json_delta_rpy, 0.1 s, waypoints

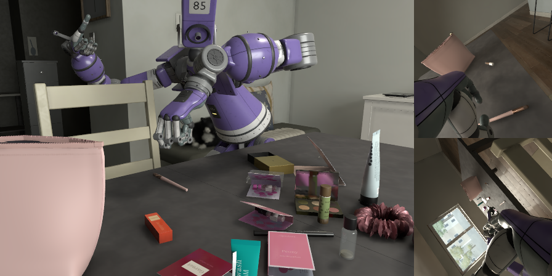R 531 -96 387, -12 79 60, 30 61 -74, 96, tips 15 -13 123, 21 106 124, 4 107 125, -12 107 122. L 557 449 82, 1 0 -100, -98 -18 -1, 14, tips 18 -26 106, 17 -67 107, 6 -43 74, -10 -40 66. Camera 963 1039 268, -63 -74 -22, -76 65 0

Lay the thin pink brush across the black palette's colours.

{"right": {"position": {"x": 0.1, "y": -0.1, "z": 0.0}, "thumb": {"thumb_x": 0.1, "thumb_y": 0.0, "thumb_z": 0.0}, "index": {"index_x": -0.1, "index_y": -0.8, "index_z": -0.4}, "middle": {"middle_x": 0.1, "middle_y": -0.7, "middle_z": -0.3}, "ring": {"ring_x": 0.1, "ring_y": -0.9, "ring_z": 0.0}}, "left": {"position": {"x": 8.8, "y": -20.6, "z": -7.0}, "rotation": {"roll": 0.0, "pitch": 0.0, "yaw": -8.5}, "thumb": {"thumb_x": -0.8, "thumb_y": 0.7, "thumb_z": 0.0}, "index": {"index_x": 0.0, "index_y": 0.0, "index_z": -0.1}, "middle": {"middle_x": 0.0, "middle_y": -0.1, "middle_z": 0.2}, "ring": {"ring_x": 0.0, "ring_y": 0.0, "ring_z": 0.8}}}
